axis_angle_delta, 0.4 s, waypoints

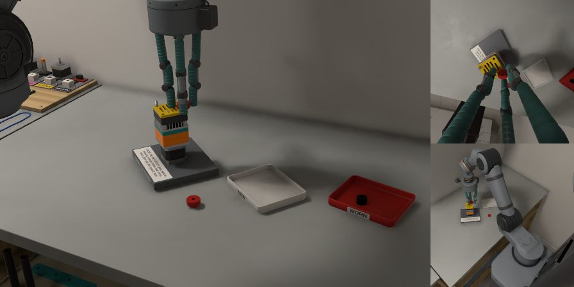R 583 -88 143, -1 -1 -100, 89 -46 -1, 31. Base. Camera -217 -584 535, 78 42 -46, 46 -89 -3

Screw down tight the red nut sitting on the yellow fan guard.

position: 0.1 -0.1 0.1; rotation: 0.01 0.00 1.00 55.4
base: 0.0 0.0 0.0
